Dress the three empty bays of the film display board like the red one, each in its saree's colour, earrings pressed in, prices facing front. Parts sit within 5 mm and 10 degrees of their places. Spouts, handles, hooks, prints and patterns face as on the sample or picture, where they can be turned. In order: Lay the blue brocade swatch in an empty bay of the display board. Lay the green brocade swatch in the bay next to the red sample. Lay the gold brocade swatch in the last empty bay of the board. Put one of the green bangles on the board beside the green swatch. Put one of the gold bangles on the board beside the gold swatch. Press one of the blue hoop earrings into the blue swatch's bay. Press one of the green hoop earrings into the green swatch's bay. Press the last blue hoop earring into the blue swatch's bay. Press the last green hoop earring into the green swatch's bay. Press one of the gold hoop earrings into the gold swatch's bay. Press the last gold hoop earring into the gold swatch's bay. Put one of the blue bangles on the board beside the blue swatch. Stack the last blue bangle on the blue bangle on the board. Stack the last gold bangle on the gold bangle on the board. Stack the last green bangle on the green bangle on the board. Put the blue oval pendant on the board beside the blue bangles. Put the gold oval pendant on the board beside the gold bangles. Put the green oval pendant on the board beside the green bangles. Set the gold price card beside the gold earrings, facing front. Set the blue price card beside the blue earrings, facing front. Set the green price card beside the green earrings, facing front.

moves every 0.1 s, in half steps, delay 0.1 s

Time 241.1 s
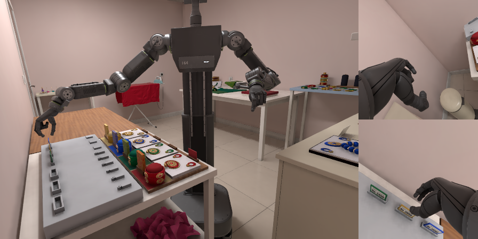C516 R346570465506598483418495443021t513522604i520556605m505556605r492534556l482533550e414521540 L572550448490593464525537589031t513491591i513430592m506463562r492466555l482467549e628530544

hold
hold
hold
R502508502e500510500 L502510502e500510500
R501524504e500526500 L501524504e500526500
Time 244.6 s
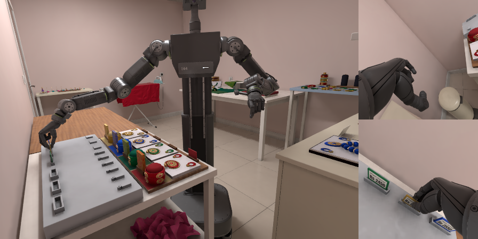C516 R345585465506598483418495443000t513533604i520544606m505544606r492534550l482533545e415530538 L572557449490593464525537589031t513491591i513430592m506463562r492466555l482467549e628537544

R502440502
R503414504r500501498l500501499
R502400502
R502422502
R502458502500502500500
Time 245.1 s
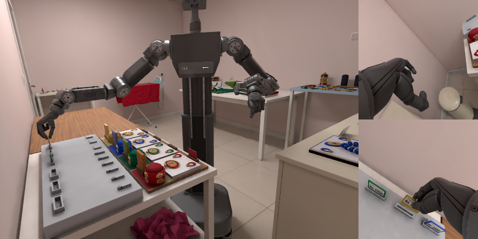C516 R345569466505598483418495443000t512532604i520544606m505544606r492535548l482534544e412528542 L572557449490593464525537589031t513491591i513430592m506463562r492466555l482467549e628537544

hold
hold
Rt501511496m500494497r500501499l500501499
hold
B496505500
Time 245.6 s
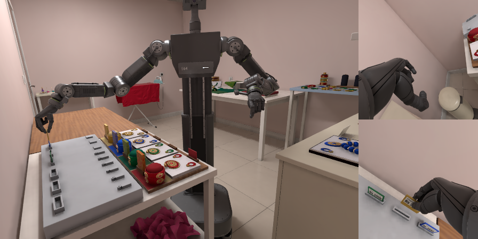C516 R345566466505598483417495444000t512532604i520544605m506544606r492535547l482535543e412527543 L572557449490593464525537589031t513491591i513430592m506463562r492466555l482467549e628537544

B489513500
B481523500
B474532500
B468539500
B464544500
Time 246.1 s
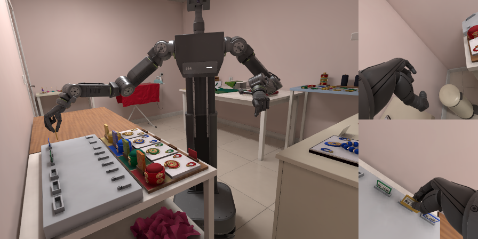C516 R357566474506598483417495444000t512532604i520544605m506544606r492535547l482535543e427528553 L584557457490593464525537589031t513491591i513430592m506463562r492466555l482467549e643537554

B461547500
B459549500
B459549501
B462547501
B465543500
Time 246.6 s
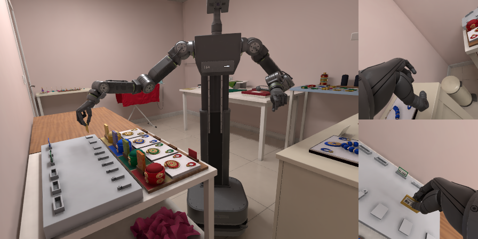C516 R386566492505598483417495444000t512532604i520544605m506544606r492535547l482535543e455527571 L612557476490593464525537589031t513491591i513430592m506463562r492466555l482467549e671537573

L500500498 B470537500
B476529500
B483521500
Ri499494498r499501500 B490512500
hold
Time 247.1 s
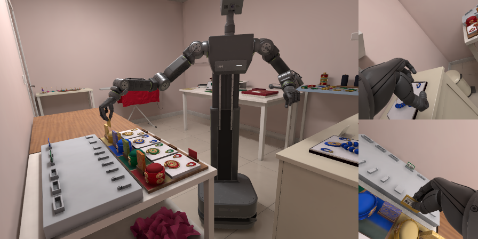C516 R404565504505598483417494444000t512532604i520544605m506544606r492535547l482535543e470527581 L631557488490593464525537589031t513491591i513430592m506463562r492466555l482467549e686538583

hold
hold
hold
hold
hold
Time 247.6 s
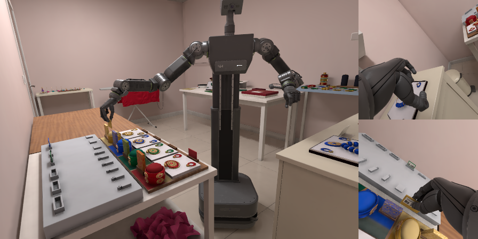C516 R403567504506598483417495444000t513532604i521543606m506544606r491536547l482535543e470527581 L630557487490593464525537589031t513491591i513430592m506463562r492466555l482467549e686537583

hold
hold
hold
R513490516
R526484536
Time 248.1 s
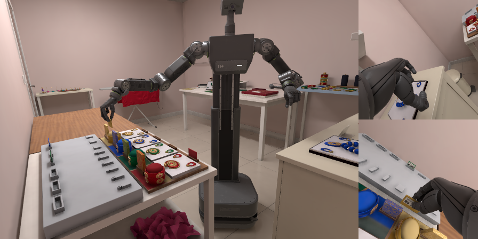C516 R404566504506598483417495444000t513532604i521543606m506544606r491536547l482535543e470528582 L630557488490593464525537589031t513491591i513430592m506463562r492466555l482467549e686537583

R546490564
R562504583
R570520598
R573528602
R573534604
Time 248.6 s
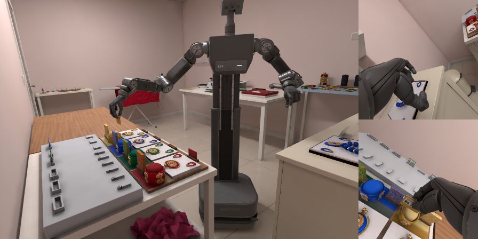C516 R415567520505598482417494444000t513532604i521543606m506544606r491536547l482535543e477536603 L630557488490593464525537589031t513491591i513430592m506463562r492466555l482467549e686537583

R575536604
R573536604
R573536604
R570536598
R563538589
